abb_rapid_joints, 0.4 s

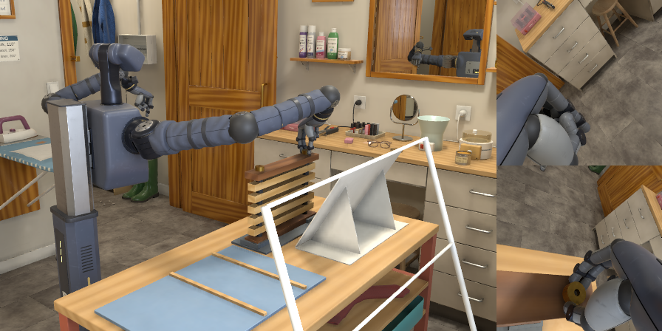R joints 117 65 -106 58 132 -95 -75, 525 -474 258, 0 0 -100, 30 96 0, 21, tips 15 28 124, 23 64 125, 6 64 125, -10 40 64, -21 39 58. L joints 70 97 -43 119 91 -77 23, 423 430 273, 3 0 -100, -100 3 -3, 0, tips 21 -44 80, 17 -47 124, 6 -44 74, -10 -40 66, -22 -39 60. Torso joints 676. Base. Camera -773 -1714 687, 62 74 -26, 77 -64 0
T_ROB_R: MoveAbsJ [116.6,65.0,-105.8,57.7,131.6,-95.1,-75.0], vmax, fine, tool0;
T_ROB_R: g_MoveTo 21.1;
T_ROB_R: Set_thumb [15.2,28.2,123.6];
T_ROB_R: Set_index [23.5,64.5,124.9];
T_ROB_R: Set_middle [6.3,64.1,124.7];
T_ROB_R: Set_ring [-9.6,40.3,63.9];
T_ROB_R: Set_little [-21.2,39.1,57.6];
T_ROB_L: MoveAbsJ [70.5,97.2,-42.8,118.6,91.2,-77.2,22.9], vmax, fine, tool0;
T_ROB_L: g_MoveTo 0.0;
T_ROB_L: Set_thumb [20.9,-44.3,80.4];
T_ROB_L: Set_index [17.3,-47.3,124.4];
T_ROB_L: Set_middle [6.1,-43.8,74.3];
T_ROB_L: Set_ring [-10.3,-40.3,66.3];
T_ROB_L: Set_little [-22.2,-39.1,59.6];
Set_torso [675.8];
Set_base [0.0,0.0,0.0];

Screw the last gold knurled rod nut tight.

T_ROB_R: MoveAbsJ [126.0,77.5,-109.6,82.0,112.5,-73.6,-28.2], vmax, fine, tool0;
T_ROB_R: g_MoveTo 5.5;
T_ROB_R: Set_thumb [16.3,39.8,120.8];
T_ROB_R: Set_index [22.5,57.9,123.9];
T_ROB_R: Set_middle [6.3,58.4,122.7];
T_ROB_R: Set_ring [-9.6,40.1,60.1];
T_ROB_R: Set_little [-20.4,39.4,54.7];
T_ROB_L: MoveAbsJ [70.5,97.1,-42.7,118.6,91.2,-77.2,23.0], vmax, fine, tool0;
T_ROB_L: Set_thumb [20.9,-43.8,80.3];
T_ROB_L: Set_index [16.5,-48.5,124.8];
T_ROB_L: Set_middle [6.3,-43.1,74.9];
T_ROB_L: Set_ring [-10.3,-40.4,66.2];
